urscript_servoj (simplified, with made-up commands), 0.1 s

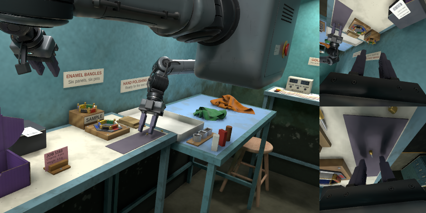R joints 45 43 -67 106 -69 -8 35, 368 -80 30, -14 51 -85, -97 -26 0, 34. L joints 71 91 -68 122 -49 21 72, 449 304 289, 37 -63 -68, 86 50 0, 34. Torso joints 557. Base. Camera -237 770 436, 52 -81 -28, -82 -56 9
right: servoj([0.7918, 0.7435, -1.1746, 1.8564, -1.1959, -0.1357, 0.6030])
right: rq_move(162)
left: servoj([1.2437, 1.5796, -1.1824, 2.1365, -0.8523, 0.3725, 1.2482])
left: rq_move(163)
set_torso([0.557])
set_base([0.000, 0.000, 0.0000])

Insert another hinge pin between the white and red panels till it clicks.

right: servoj([0.7697, 0.7936, -1.1326, 1.8588, -1.1681, -0.0295, 0.5583])
